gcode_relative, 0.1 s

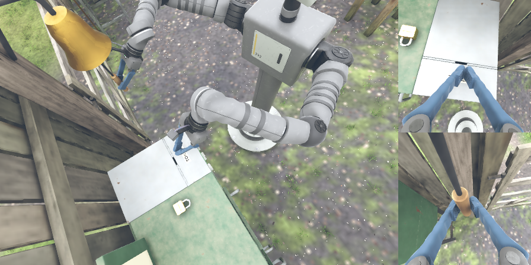R 657 -384 1250, 71 -21 -67, -28 -96 0, 23. L 699 32 1261, 59 -17 -79, -29 -96 0, 0. Camera 702 278 1942, -14 -32 -94, -67 72 -15

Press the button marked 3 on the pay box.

T1 G91 G1 X0.0 Y0.0 Z0.0 A0.0 B0.0 C0.0 S0.4
T2 G91 G1 X-23.0 Y-1.5 Z-11.5 A-0.5 B-1.6 C-0.1 S0.0
